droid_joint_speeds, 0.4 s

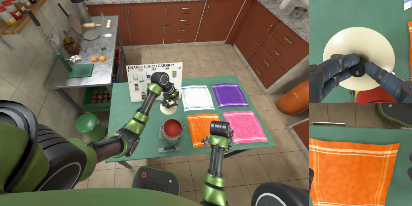R joints 3 -13 119 -35 -86 -122, 399 -301 952, -1 0 -100, -42 91 1, 126, tips 0 -75 146, 12 74 147, -12 74 147. L joints -17 19 94 39 -99 115, 544 10 1024, 0 0 -100, -6 -100 0, 10, tips 0 13 144, 12 -10 145, -12 -18 147. Torso joints 751. Base. Camera 101 14 1742, 52 11 -85, 21 -98 0

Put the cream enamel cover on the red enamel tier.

[0.00, 0.00, 0.00, 0.00, 0.00, 0.00, 0.00, 0.000, 0.000, 0.000, 0.000, 0.000, 0.000, 0.000, 0.000, 0.000, -0.15, -0.10, 0.43, 0.00, -0.16, 0.32, 1.00, 0.000, 0.000, 0.000, 0.000, 0.000, 0.000, 0.000, 0.000, 0.000, 0.000, 0.000, 0.000, 0.000]
